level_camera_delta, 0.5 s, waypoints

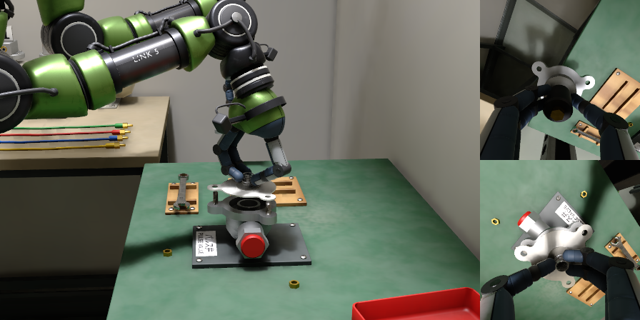R 13 347 926, -11 99 10, -77 -15 62, 10, tips 0 -14 129, 12 12 130, -12 14 131. L 7 336 1348, 0 100 1, 47 0 -88, 26, tips 0 22 145, 12 -21 146, -12 -21 146. Base. Camera 457, 0 32 95, 100 0 0

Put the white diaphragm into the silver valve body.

R501504503500499501490t500503498i500499499m500497499 L500499500500500500485t500476491i500524489m500523491 B500500500
